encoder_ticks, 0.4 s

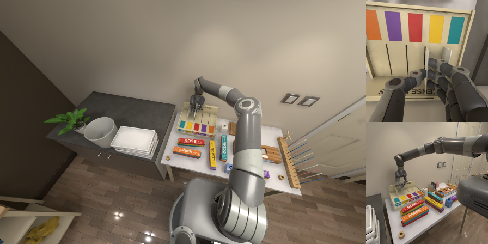R joints 10 77 62 62 -87 82 -69, 745 231 168, 3 6 -100, -1 100 6, 0, tips 0 -12 175, 30 10 178, 0 9 178, -30 9 177. Torso joints 890. Base. Camera 13 173 951, 59 14 -79, 22 -97 0
2156,2926,2756,2750,1058,2982,1263,0,0,-12,175,30,10,178,0,9,178,-30,9,177,890,0,0,2048

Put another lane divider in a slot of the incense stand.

2161,2926,2756,2755,1059,2977,1264,0,0,-2,171,30,5,175,0,1,175,-30,5,175,890,0,0,2048
